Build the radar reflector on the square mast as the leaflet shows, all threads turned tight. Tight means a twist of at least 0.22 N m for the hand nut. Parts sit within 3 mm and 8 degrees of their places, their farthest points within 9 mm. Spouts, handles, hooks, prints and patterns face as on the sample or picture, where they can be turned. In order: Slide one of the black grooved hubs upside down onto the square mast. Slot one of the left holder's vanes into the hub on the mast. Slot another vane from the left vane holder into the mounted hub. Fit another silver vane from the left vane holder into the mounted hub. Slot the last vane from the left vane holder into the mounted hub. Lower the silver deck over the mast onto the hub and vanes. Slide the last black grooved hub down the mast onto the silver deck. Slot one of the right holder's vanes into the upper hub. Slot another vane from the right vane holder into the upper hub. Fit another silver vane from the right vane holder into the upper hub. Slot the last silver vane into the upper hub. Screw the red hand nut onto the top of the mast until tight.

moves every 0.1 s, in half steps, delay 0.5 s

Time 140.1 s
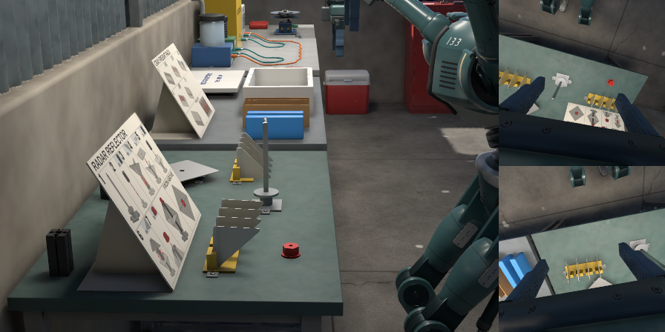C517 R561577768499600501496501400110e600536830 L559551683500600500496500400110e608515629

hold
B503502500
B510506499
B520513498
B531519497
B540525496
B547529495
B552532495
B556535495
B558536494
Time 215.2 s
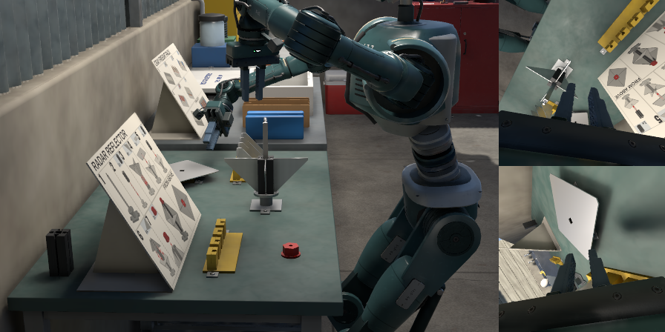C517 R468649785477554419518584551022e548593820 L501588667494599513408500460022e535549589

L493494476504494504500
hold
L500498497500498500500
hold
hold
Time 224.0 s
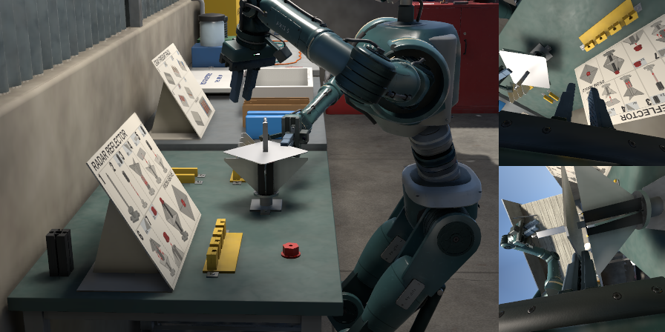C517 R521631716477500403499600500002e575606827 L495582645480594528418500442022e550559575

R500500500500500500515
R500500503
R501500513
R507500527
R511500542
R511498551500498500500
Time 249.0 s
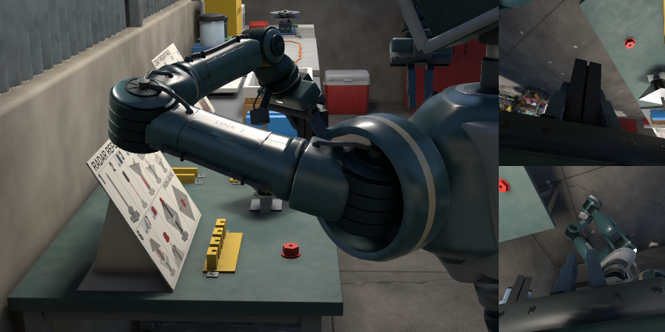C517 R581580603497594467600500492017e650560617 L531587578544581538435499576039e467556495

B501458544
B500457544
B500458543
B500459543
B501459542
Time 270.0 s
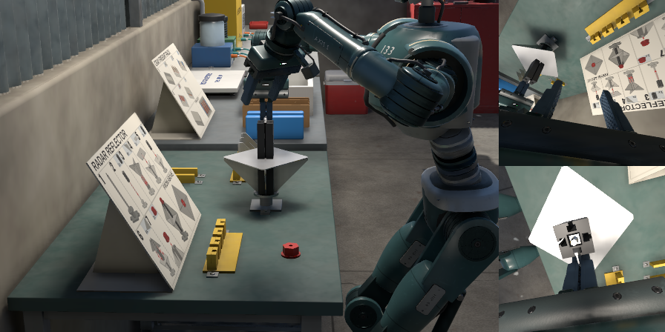C517 R509620715498599490400498508001e537572791 L505582639469584544418499443060e568567564

R500500500
R500488500500500500500
R500474500
R500464500
R499464504500498500500
R499474516503490500500
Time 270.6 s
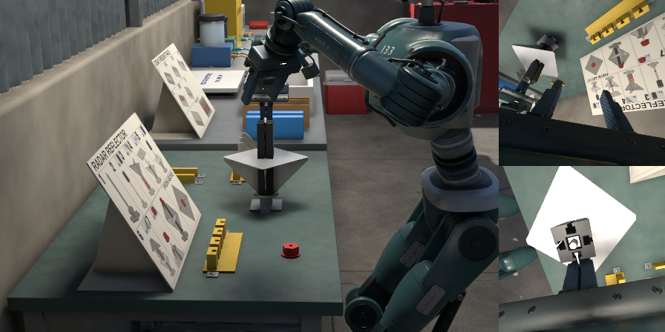C517 R509621715498599490400499507006e537572791 L505582639469584544418499443060e568567564

R496488533506478500500
R491504551511464500500
R489518568516452501500
R486530582518442504500
R486536590518434507500
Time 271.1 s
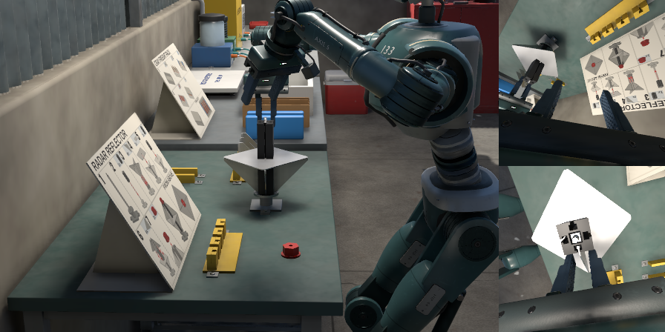C517 R509614716498599490400499506022e537569791 L505582639469584544418499443060e568567564

R483540593517432509500
R482540592516432510500e545506551
R480542590516432513500e548506548
R480542590516430516500
R482546586513432516500
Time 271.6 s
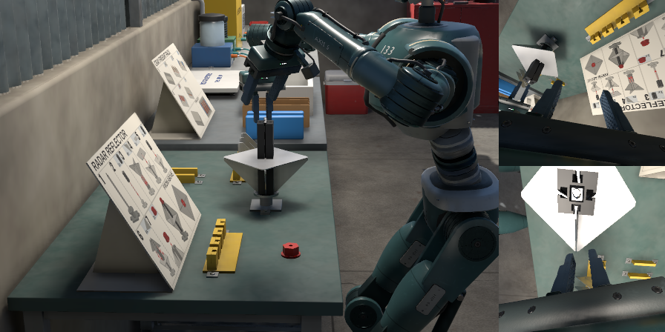C517 R507617732498600502406499467022e542571799 L505582639469584544418499443060e568567564

R480546585511434517500
R482546578508438517500
R483542568507444516500
R487538552504456513500
R491534540501468510500
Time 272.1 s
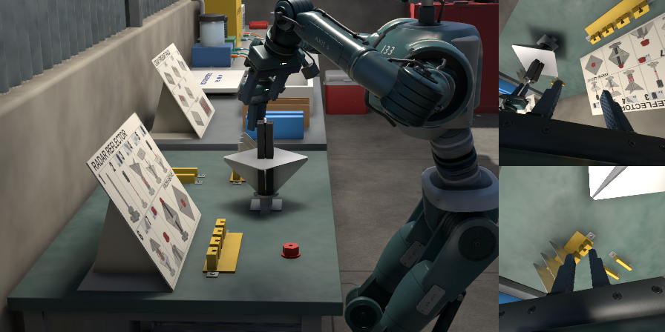C517 R502628756484598511442499419022e556574812 L505582639469584544418499443060e568567564

R493526524500480506500
R497520511500490503500
R499510504
hold
R500500500
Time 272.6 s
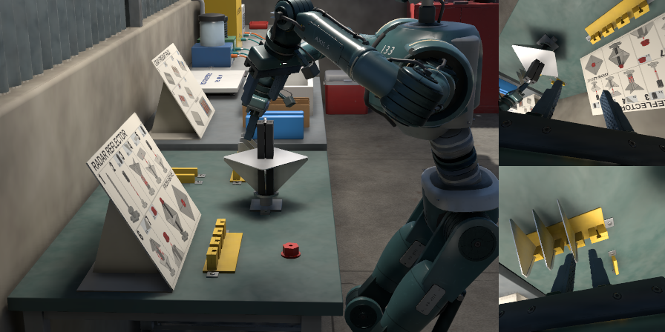C517 R498639773467594505486500401022e572579821 L505582639469584544418499443060e568567564

hold
hold
hold
R500512500501500501500
R500526500
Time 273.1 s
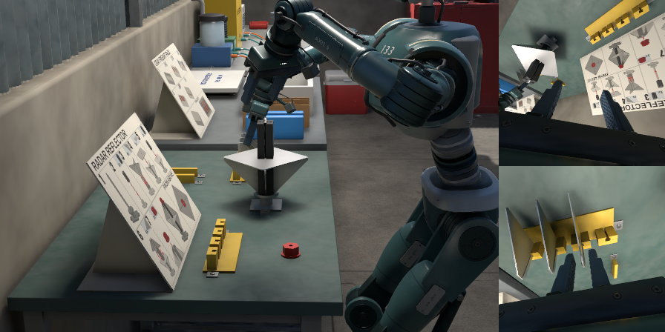C517 R497642776465594503493500400022e573580822 L505582639469584544418499443060e568567564

R501538501
R500540503501502501500
R500534503
R500522500
R501512499
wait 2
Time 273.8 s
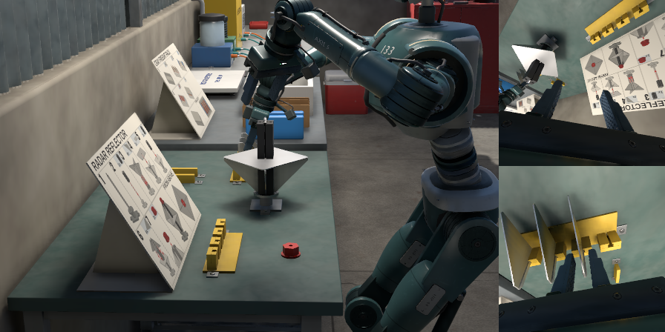C517 R497649776465593504492501400022e573582822 L505582639469584544418499443060e568567564

R499498499500500500478
hold
hold
hold
R500498500
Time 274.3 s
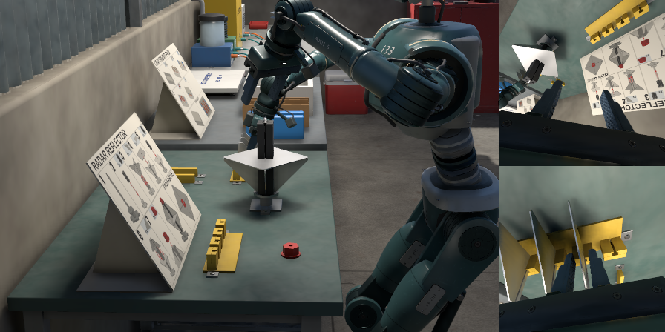C517 R497652776464593504492501400022e572583821 L505582639469584544418499443060e568567564

R500488500
R500472500
R500454500
R501442499
R504432490
